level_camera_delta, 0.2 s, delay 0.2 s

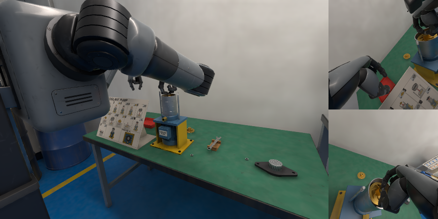R 14 153 839, 0 100 0, 92 0 40, 1, tips 17 34 107, 25 58 109, 6 44 73, -13 40 65. L -188 117 976, -1 100 1, -80 0 -60, 12, tips 17 -27 124, 25 -66 125, 6 -44 75, -13 -40 66. Base. Camera 456, -2 27 96, 100 8 0

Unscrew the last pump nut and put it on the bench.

R502501502499435500499t500503499i500496498m500500496r500500496 L500500499500500500499t500500499i500500500m500499499r500500500 B500500500
